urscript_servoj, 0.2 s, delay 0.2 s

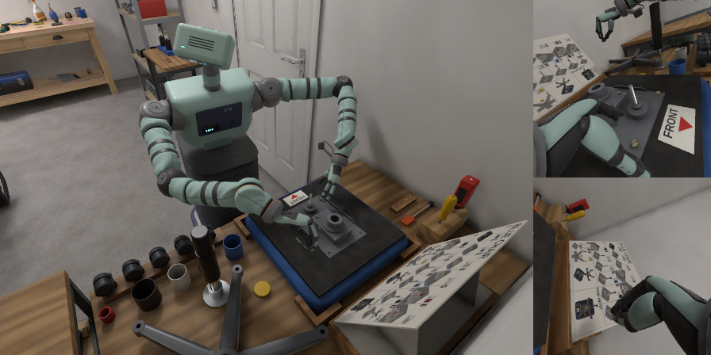R joints 86 23 -37 59 56 -44 0, 787 15 244, 57 12 -81, 53 71 47, 0, tips 10 36 103, 18 41 105, 3 42 105. L joints 62 89 -63 110 123 -35 9, 512 255 113, -20 -38 -90, -89 46 1, 81, tips 12 10 103, 20 -87 105, 5 -88 105. Torso joints 123. Base. Camera 1144 -261 839, -70 32 -64, 44 90 -3
servoj([1.4996, 0.4058, -0.6475, 1.0285, 0.9824, -0.7677, 0.0074]) # right
rq_move(255) # right
set_thumb([0.010, 0.036, 0.103]) # right
set_index([0.018, 0.041, 0.105]) # right
set_middle([0.003, 0.042, 0.105]) # right
servoj([1.0835, 1.5607, -1.0930, 1.9186, 2.1416, -0.6139, 0.1550]) # left
rq_move(0) # left
set_thumb([0.012, 0.010, 0.103]) # left
set_index([0.020, -0.087, 0.105]) # left
set_middle([0.005, -0.088, 0.105]) # left
set_torso([0.123])
set_base([0.000, 0.000, 0.0000])

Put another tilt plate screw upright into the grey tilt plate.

servoj([1.5000, 0.4054, -0.6477, 1.0274, 0.9826, -0.7674, 0.0068]) # right
rq_move(254) # right
set_index([0.018, 0.039, 0.105]) # right
set_middle([0.003, 0.042, 0.104]) # right
servoj([1.0316, 1.5764, -1.0229, 1.7610, 2.3070, -0.7060, -0.0008]) # left
rq_move(78) # left
set_thumb([0.012, -0.003, 0.105]) # left
set_index([0.020, -0.073, 0.105]) # left
set_middle([0.005, -0.069, 0.105]) # left
set_base([0.000, 0.000, 0.0002])
